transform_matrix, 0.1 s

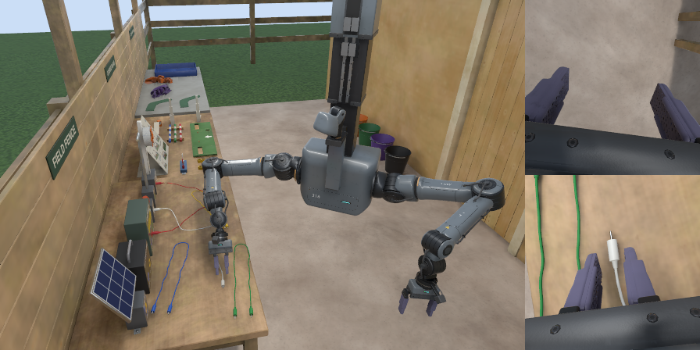R 515 -332 49, 51 30 -81, 51 -86 0, 28. L 395 402 23, 14 -6 -99, 37 -92 11, 94. Base. Camera 1463 249 1127, -80 -34 -50, -39 92 0
right matrix: 0.692 0.512 0.510 0.515 0.415 -0.859 0.300 -0.332 0.591 0.004 -0.806 0.049; gripper: 0.028
left matrix: 0.918 0.371 0.143 0.395 0.382 -0.922 -0.058 0.402 0.111 0.108 -0.988 0.023; gripper: 0.094
base: 0.000 0.000 0.000

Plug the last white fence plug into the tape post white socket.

right matrix: 0.691 0.504 0.518 0.526 0.406 -0.863 0.299 -0.326 0.598 0.004 -0.801 0.032
